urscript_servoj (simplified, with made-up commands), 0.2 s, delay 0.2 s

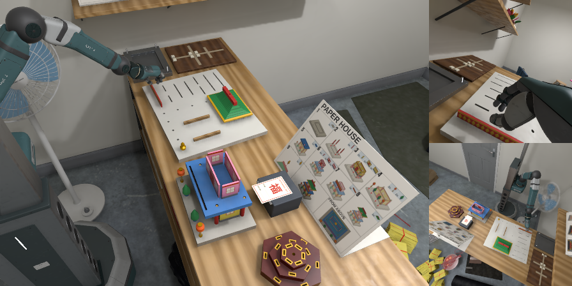R joints 67 42 97 -9 31, 351 -612 107, 39 -13 -91, -3 -99 12, 15, tips 15 32 125, 24 61 126, 6 62 125. Torso joints 611. Base. Camera -839 -366 928, 63 -29 -72, -41 -91 1
servoj([1.1726, 0.7339, 1.6995, -0.1501, 0.5492])
rq_move(216)
set_thumb([0.015, 0.032, 0.125])
set_index([0.024, 0.061, 0.126])
set_middle([0.006, 0.062, 0.125])
set_torso([0.611])
set_base([0.000, 0.000, 0.0000])

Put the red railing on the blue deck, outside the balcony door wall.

servoj([1.1690, 0.8108, 1.6954, -0.2324, 0.5515])
rq_move(217)
set_middle([0.007, 0.062, 0.125])
